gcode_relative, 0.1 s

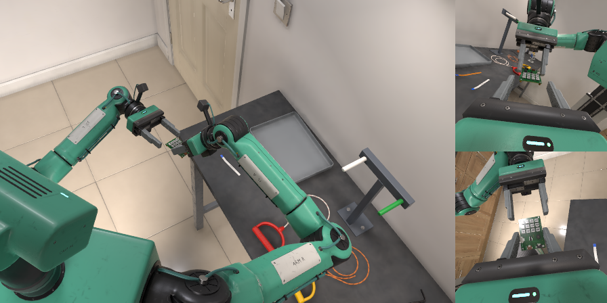R 551 -77 191, 9 68 -73, 85 -44 -30, 49. L 575 -22 182, -47 -88 -4, -84 44 31, 70. Camera -52 -297 1159, 54 8 -84, 21 -98 5

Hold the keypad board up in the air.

T1 G91 G1 X0.0 Y0.0 Z0.0 A0.0 B0.0 C0.0 S39.4
T2 G91 G1 X-1.8 Y-4.0 Z0.1
